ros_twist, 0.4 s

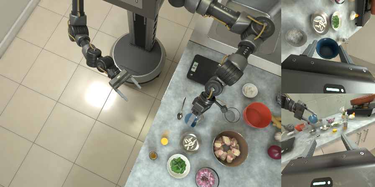R 533 236 133, 36 92 -13, 93 -36 1, 82. L 537 565 151, 69 -1 -73, 66 -43 62, 70. Camera 740 381 1101, -22 -11 -97, -42 91 0

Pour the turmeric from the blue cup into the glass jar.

right_twist: {linear: {x: 0.000, y: 0.000, z: 0.000}, angular: {x: 0.00, y: 0.00, z: 0.00}}
right_gripper: {position: 0.082}
left_twist: {linear: {x: -0.138, y: 0.062, z: -0.015}, angular: {x: 0.69, y: 0.00, z: -0.18}}
left_gripper: {position: 0.064}
